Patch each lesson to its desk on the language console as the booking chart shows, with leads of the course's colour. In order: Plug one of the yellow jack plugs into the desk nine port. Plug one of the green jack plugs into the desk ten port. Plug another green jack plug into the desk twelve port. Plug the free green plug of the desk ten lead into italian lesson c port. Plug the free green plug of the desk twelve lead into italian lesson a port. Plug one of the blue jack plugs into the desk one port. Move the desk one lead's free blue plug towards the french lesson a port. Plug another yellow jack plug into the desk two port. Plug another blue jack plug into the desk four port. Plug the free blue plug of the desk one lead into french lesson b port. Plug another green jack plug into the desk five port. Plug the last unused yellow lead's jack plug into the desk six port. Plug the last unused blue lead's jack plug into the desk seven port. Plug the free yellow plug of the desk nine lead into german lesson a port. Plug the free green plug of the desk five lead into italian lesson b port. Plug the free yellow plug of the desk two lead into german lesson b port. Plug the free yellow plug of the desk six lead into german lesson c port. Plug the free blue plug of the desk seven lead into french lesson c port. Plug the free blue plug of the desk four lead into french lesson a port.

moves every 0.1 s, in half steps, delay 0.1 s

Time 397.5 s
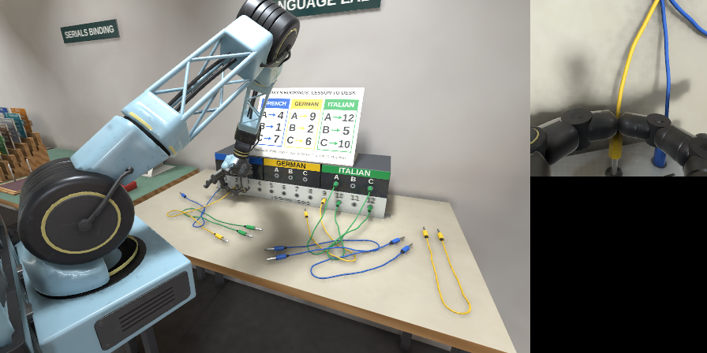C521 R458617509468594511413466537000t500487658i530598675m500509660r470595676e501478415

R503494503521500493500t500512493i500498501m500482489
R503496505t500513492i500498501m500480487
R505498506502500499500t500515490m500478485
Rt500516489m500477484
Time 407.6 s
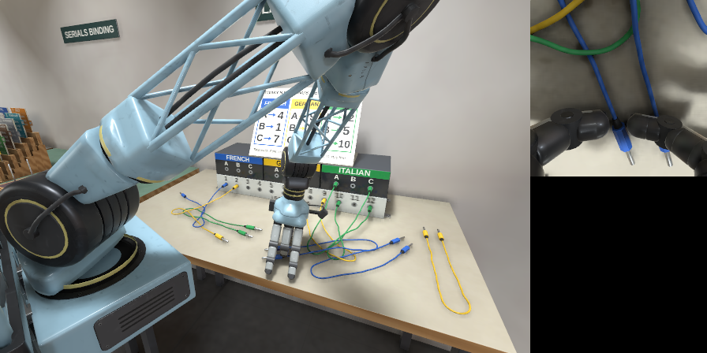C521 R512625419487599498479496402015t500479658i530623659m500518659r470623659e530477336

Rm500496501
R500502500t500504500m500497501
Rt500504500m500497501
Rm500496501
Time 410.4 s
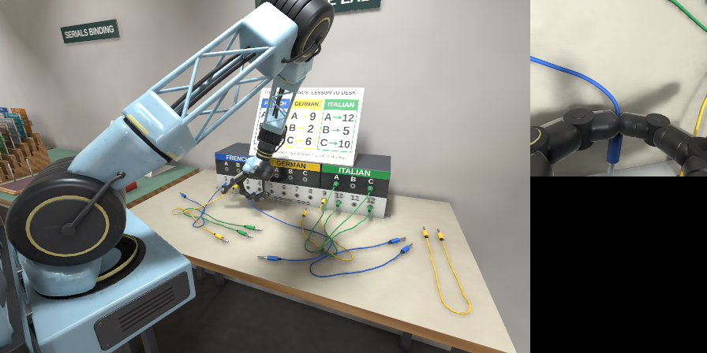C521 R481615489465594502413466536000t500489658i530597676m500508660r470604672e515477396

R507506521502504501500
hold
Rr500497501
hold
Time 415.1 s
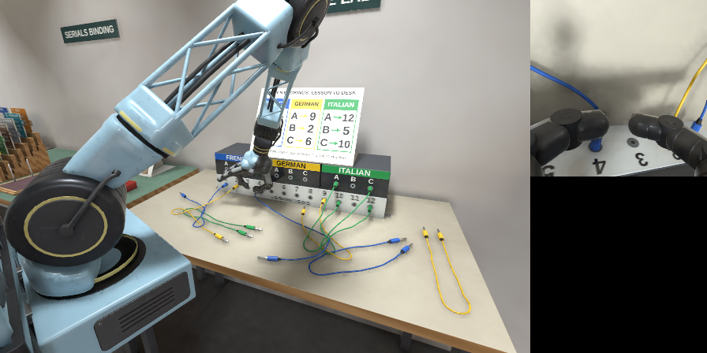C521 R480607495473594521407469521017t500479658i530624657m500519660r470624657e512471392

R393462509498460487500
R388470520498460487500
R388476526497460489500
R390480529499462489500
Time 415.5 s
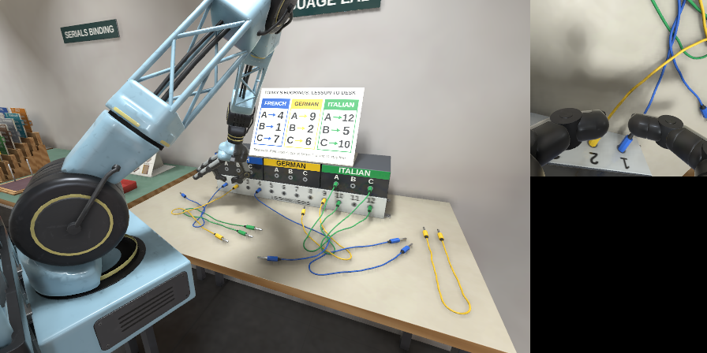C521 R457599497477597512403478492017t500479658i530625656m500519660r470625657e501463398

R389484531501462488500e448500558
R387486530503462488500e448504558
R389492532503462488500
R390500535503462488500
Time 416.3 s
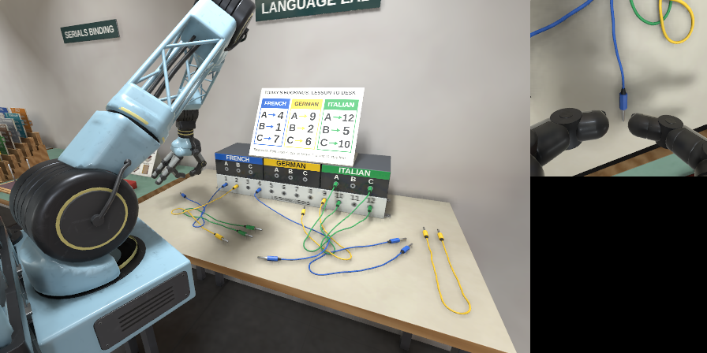C521 R413600510488599507420495440017t500479658i530625657m500519660r470625657e478468424

R480536513502492499500
R493520504
R500506500502500501500
hold
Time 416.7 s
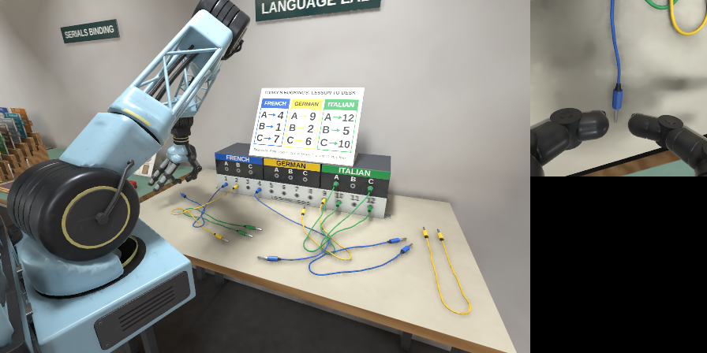C521 R409606513489599507423496436017t500479658i530625657m500519660r470625657e474473431

hold
R500518500
R499538498
R498554499
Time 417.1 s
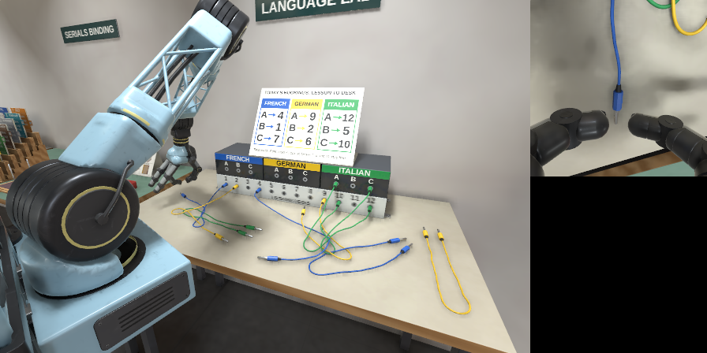C521 R409608513490599508423497436017t500479658i530625657m500519660r470625657e474473431

R498560499500502500500
R499556498
R499546498
R501534498e500522515
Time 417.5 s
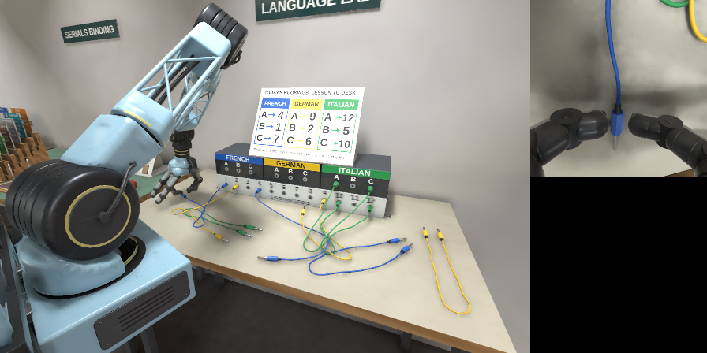C521 R408621512490599507423497437017t500479658i530625657m500519660r470625657e472478436

R500524500500500500500
R500516500
R500510500
hold
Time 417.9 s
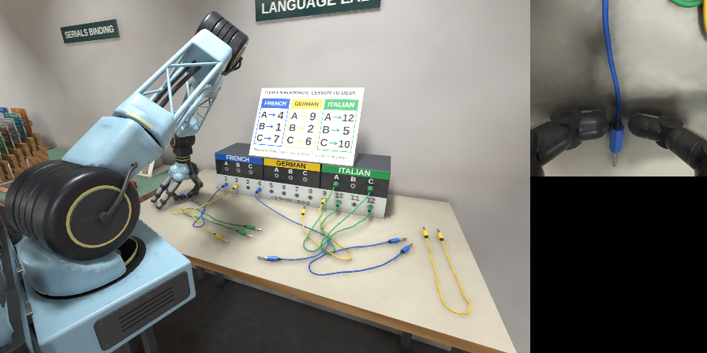C521 R408625513490599507423496437017t500479658i530625657m500519660r470625657e472482439

hold
R501504498t500501500m500499500
Rt500504500m500495500
Rt500504501
hold
Rt500503501m500496501
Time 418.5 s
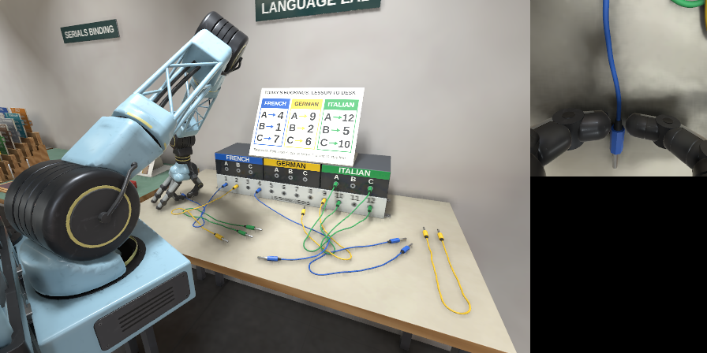C521 R408626513490599507423497437011t500482657i530625657m500516659r470625657e472482439

Rt500503501m500496501
R501500498m500496501
R501498498t500503500m500495500
R500492500t500501499i500499501m500496498r500499501
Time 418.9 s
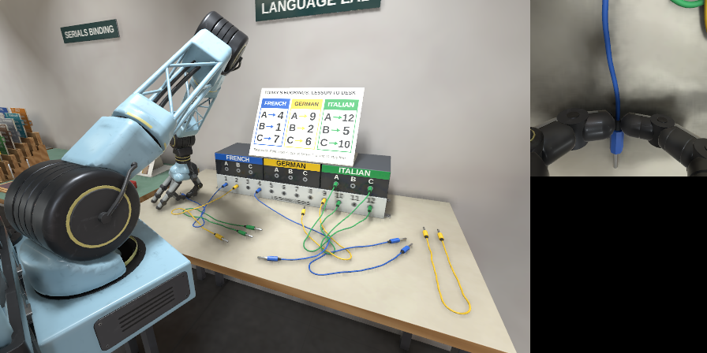C521 R408625512490599507423497437004t500485658i530625657m500512660r470625657e472482439

R501484498t500506496i500496503m500488492r500494505
R506466495500504500500t500509494i500492507m500485490r500493506
R513450489498508501500t500507496i500492507m500489494r500492506
R531434480493520502500t500506497i500492506m500491496r500492506
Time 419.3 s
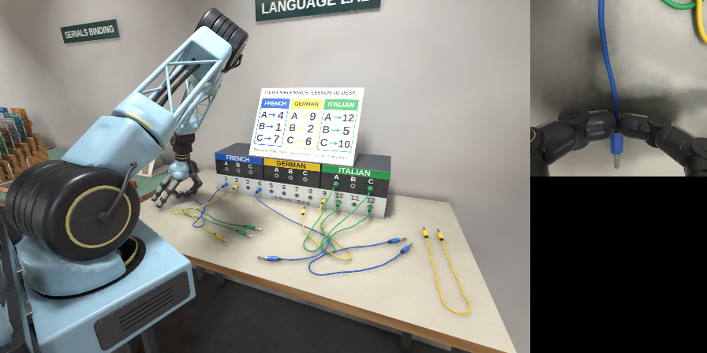C521 R409622512490599507422497437000t500485657i530621660m500509658r470621660e472480437

R548426470488534505500t500504498i500492506m500494498r500492506
R562432466485542508500t500503499i500496503m500497499r500492505
R573444463483546510500i500498501m500496499r500494504
R579456463483548510500i500501499m500496498r500499500
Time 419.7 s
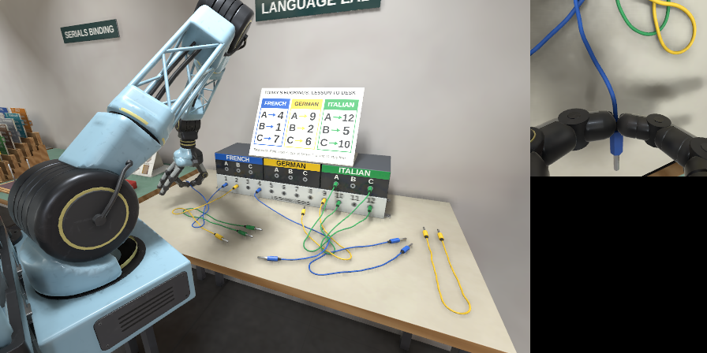C521 R418607506488599503411490456000t500485658i530612667m500509659r470612667e478470426

R583462464484548512500i500503498r500504498e554482441
R585468464485550515500i500503498r500506497e559488438
R589474467485550515500i500502498r500505497
R590478476487552517500i500503497
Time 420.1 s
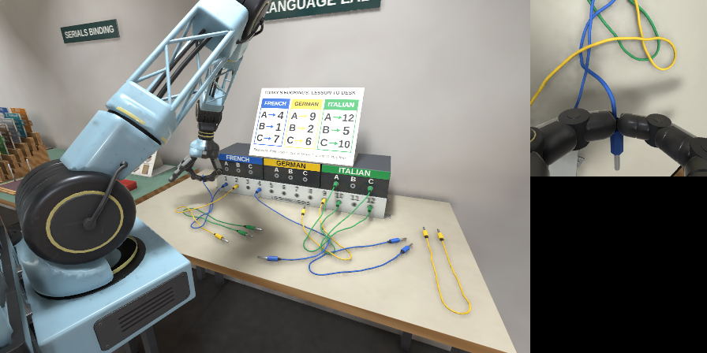C521 R435599499479598498402479492000t500485658i530615665m500509660r470613666e488465413

R588484490491552518500i500502498r500504496
R579496508493544517500
R561504526494532513500
R540510534496520507500t500504498i500499501m500495497r500507495
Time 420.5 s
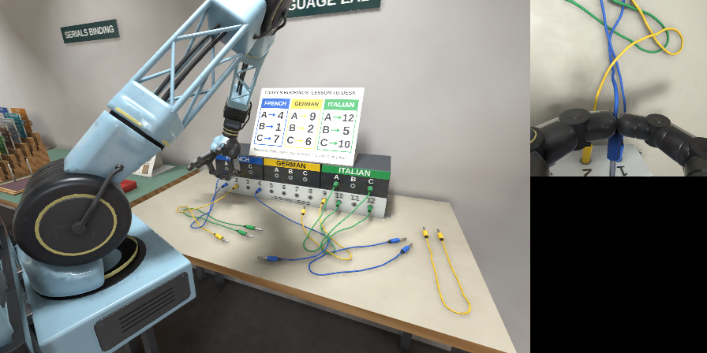C521 R453595496467594502410468529000t500486658i530617663m500508659r470612667e499465402

R525512530i500498502m500494497
R510506517i500497502m500493497r500504497
Rt500505498i500496503m500492496
Rt500506497i500495503m500491495r500498501
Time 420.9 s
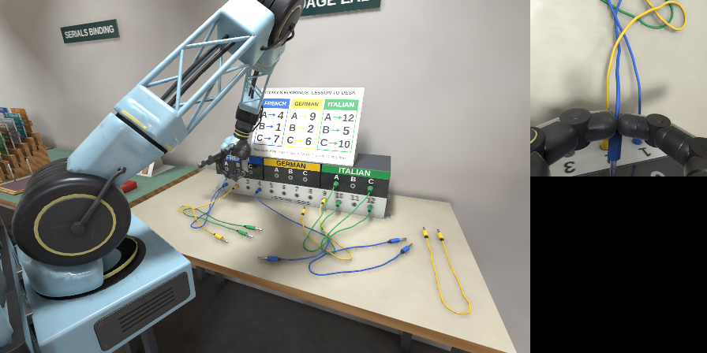C521 R459597503464593503414466537000t500486658i530615665m500508660r470617664e503470405

Ri500492505m500490495r500496503
Rt500507496i500492505m500489494r500494504
R499502504i500492505r500492505
R500504508i500492505r500492505
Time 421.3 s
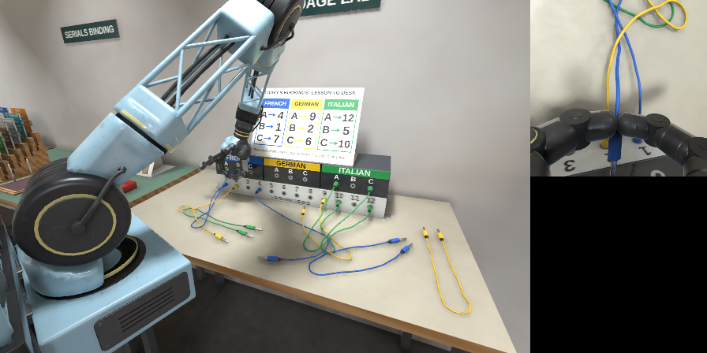C521 R459597503464593503414466537000t500486658i530607670m500508660r470614666e502470405

R501506511502500501500i500492504r500492505
R503504511r500492505
R506506516
R506508523502500499500i500496501r500495502
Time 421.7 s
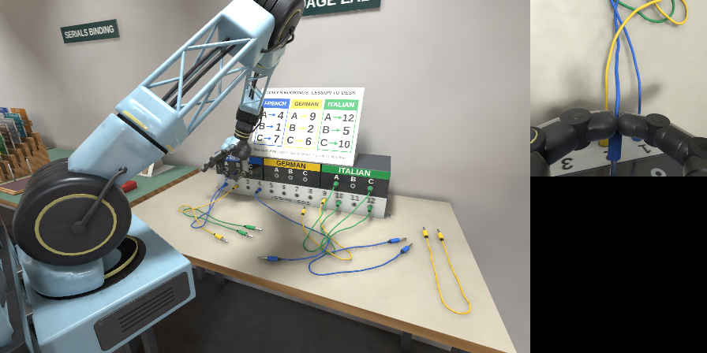C521 R459598505464593503414465537000t500486658i530598675m500508660r470604672e503471406

R506500514512502495500
R506486502524504490500
R506482495531504488500t500508495m500487492r500496502
R502488499528504489500t500510494m500485490
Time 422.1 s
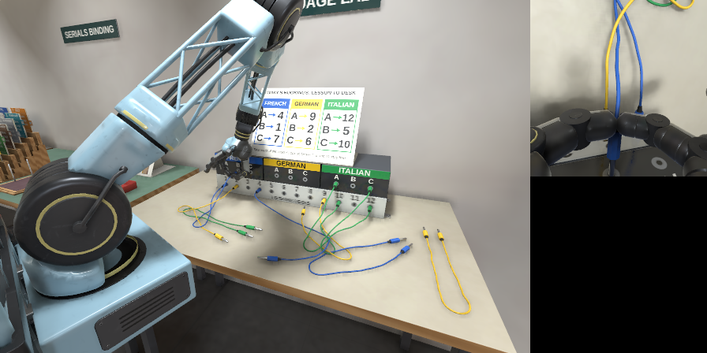C521 R460598508468594512413466535000t500486658i530594676m500508660r470599674e502469405

R503494503517502492500t500512493m500483489
R505496506t500513492m500481488
R505498506502500499500t500514491i500501500m500480487
R503498505i500502500m500479486r500501499
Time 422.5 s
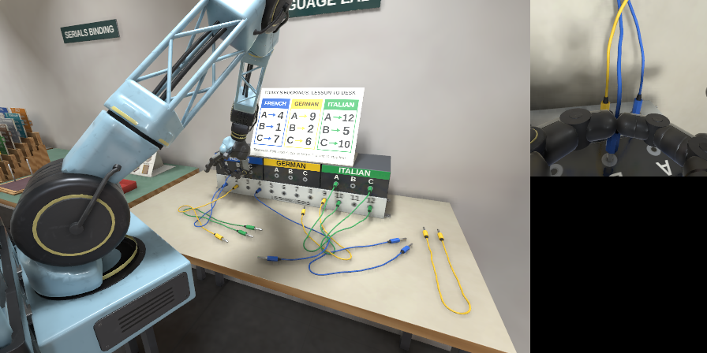C521 R461597508473593524412466532000t500486659i530594676m500508660r470595676e499463400

Rt500515490
Rm500478485
R503498505
R508496515t500516490i500499500m500477484r500499500
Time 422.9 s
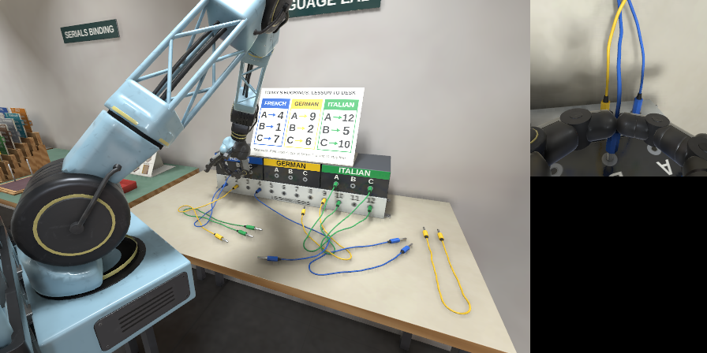C521 R461597508473593524412466532000t500486659i530596676m500508660r470596676e499463400

R513496527
R514498531
R516496532
R512496524
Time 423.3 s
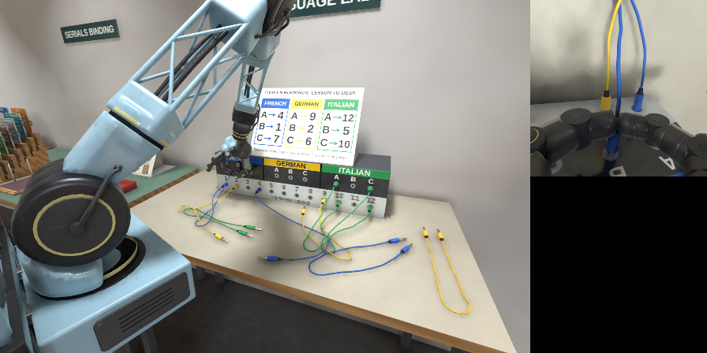C521 R462597511473593524412466532000t500487659i530595676m500508661r470595676e499465402

hold
hold
R503496505
R497496495
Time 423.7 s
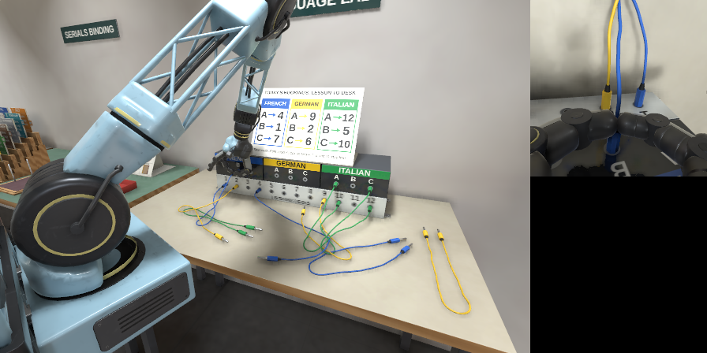C521 R463597512473593524412466532000t500487659i530595676m500508661r470595676e500466403

R498496493
hold
hold
R499496498t500514490i500502499m500479485r500503499
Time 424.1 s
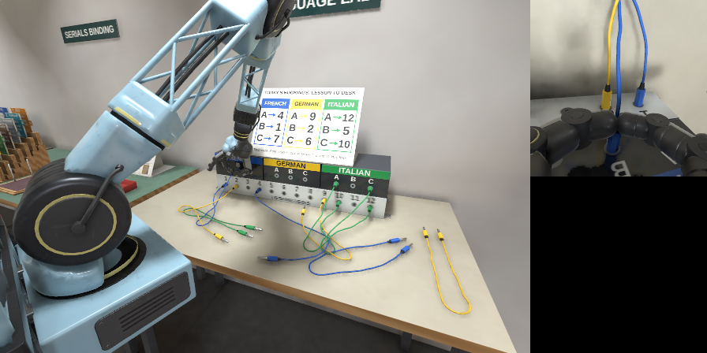C521 R463597512473593525412466532000t500487659i530595676m500508661r470595676e500465402

Rt500506494i500513493m500491492r500514493
R497496495t500496499i500519490m500505498r500519490
R497494489t500492500i500523486m500511499r500522486
R496478470500506500500t500492500i500518487m500512500r500518487
R499464452499516498500t500494499i500511491m500509501r500512490
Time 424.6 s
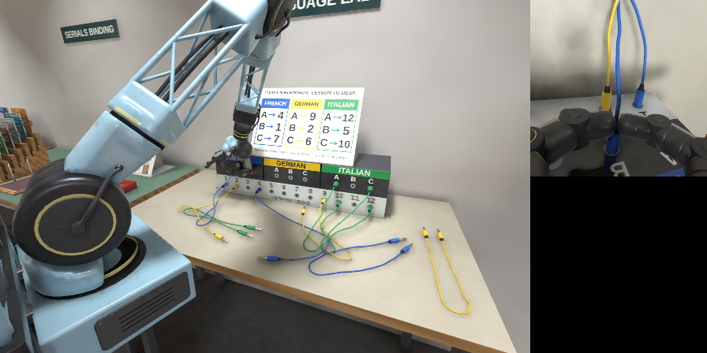C521 R463597511473593525412466532003t500484658i530613666m500511659r470612667e499465402

R503460432497534495500m500503501r500507494e459430438
R504466420495550494500t500500499i500503497e444424434
R509476419493558494500e419422448
R510486428492558491500e397426468
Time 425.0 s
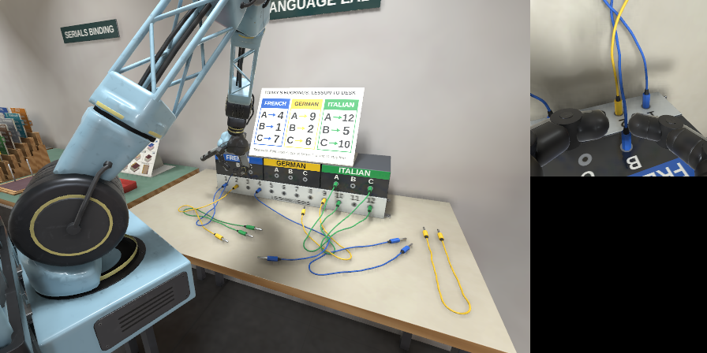C521 R463589498482594528421469553017t500479658i530624658m500519660r470624657e491451390

R511494434491558493500
R514498435491560495500
R516502436491562495500
R518506437489564495500
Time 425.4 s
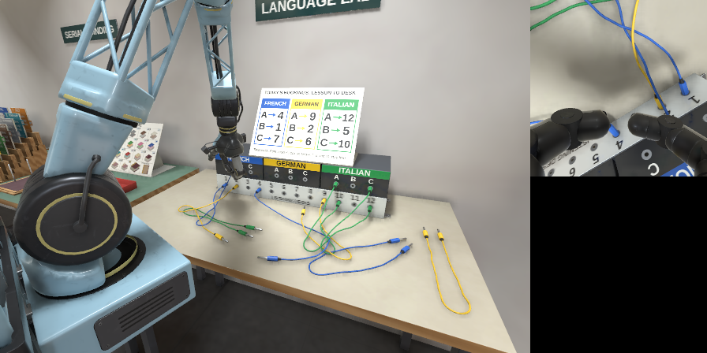C521 R466588483499596527451475584016t500479658i530625657m500519660r470625657e469437384

R518508437487566496500
R521514435486568498500
R523520434486572498500
R525528434485574500500
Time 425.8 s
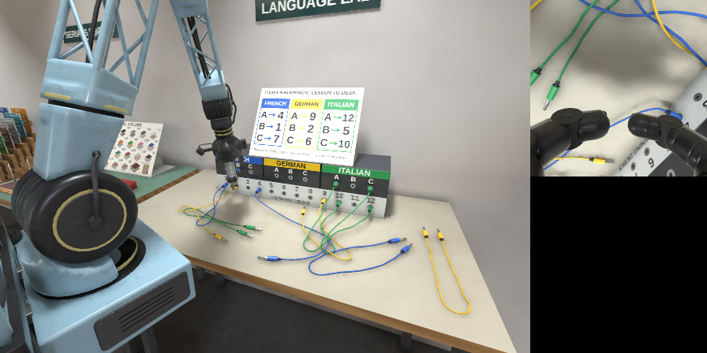C521 R471590469511598517497483599016t500479658i530625657m500519660r470625657e454432384

R526534437487574502500
R526544447488566505500
R524550461491554504500
R520550474493538502500
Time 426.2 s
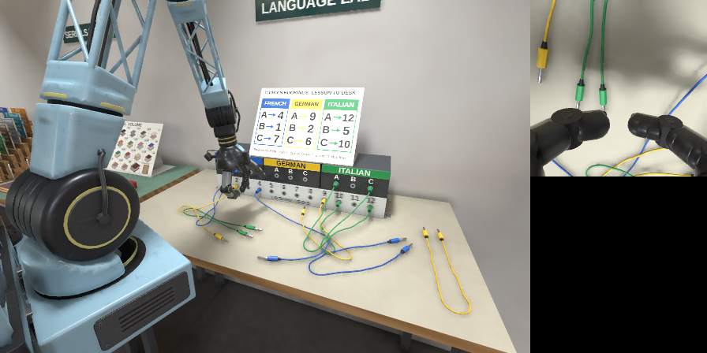C521 R476597455514599501548492587016t500479658i530625657m500519660r470625657e452434389

R515544485496520501500
R507530491
R503512497
hold
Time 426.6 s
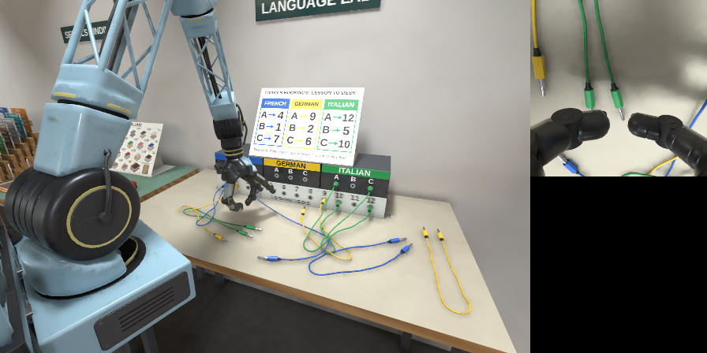C521 R479606452512599495564496577016t500479658i530625657m500519660r470625657e455438397

hold
R495516503500500500500
R489532503500502500500
R486546504499506502500
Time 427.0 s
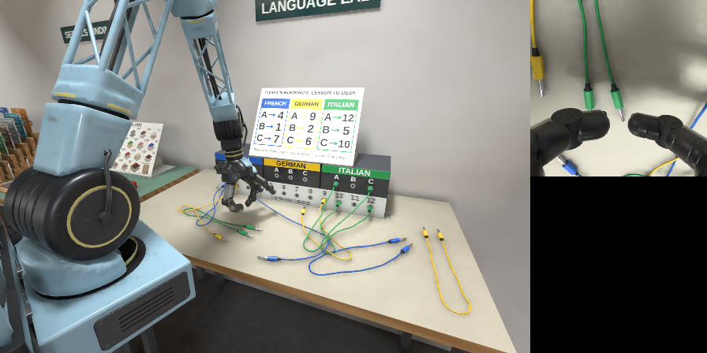C521 R479607452512599496563496577016t500479658i530625657m500519660r470625657e455439398

R487550502499508502500
R493550502500506500500
R496544501
R501536498500502500500
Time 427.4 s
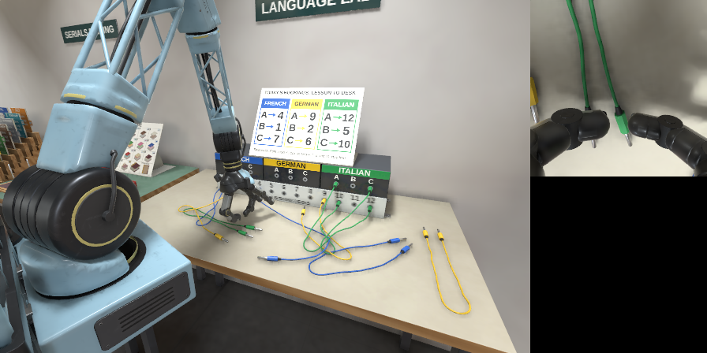C521 R477618452511599494567497574016t500479658i530625657m500519660r470625657e456445408

R503528497
R512518493
R519510491
R516508494
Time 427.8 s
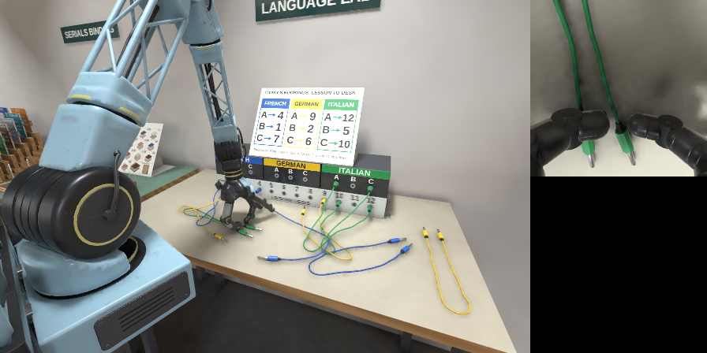C521 R478624452511599494567497574016t500479658i530625657m500519660r470625657e457448413

R505510497
R500508500
hold
Rt500499501
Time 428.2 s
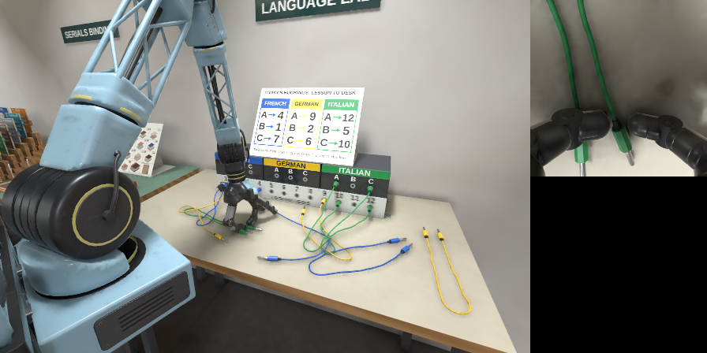C521 R479625451511599494568497574015t500480657i530625657m500519660r470625657e459450414

hold
Rt500501501m500498500
R501502498t500504501m500495500
R501500498m500495500
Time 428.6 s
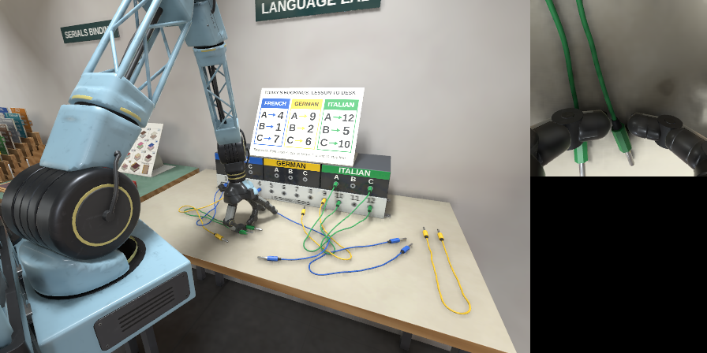C521 R480625451511599494568497574015t500480657i530625657m500518660r470625657e459450414

Rt500504501m500495500
R502500499t500504500m500495500
R501500498t500501500m500495500
Rt500498500m500495500
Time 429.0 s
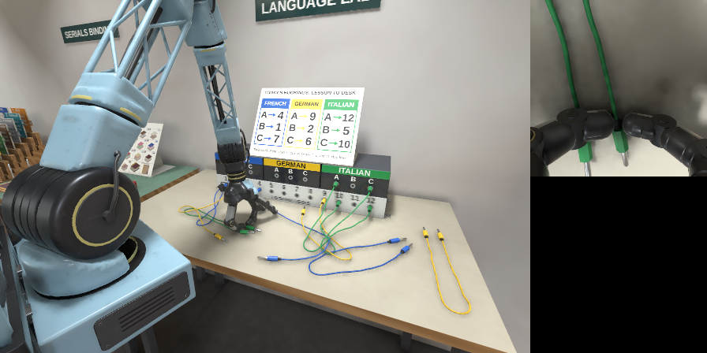C521 R480625451511599494568497574006t500484658i530625657m500513660r470625657e459449413

R500498500t500502499i500500501m500496498r500500501
R500496500t500508496i500495504m500488493r500495504
R500490500t500512494i500493506m500483489r500493506
R500482500500498500500i500491508m500485490r500491508
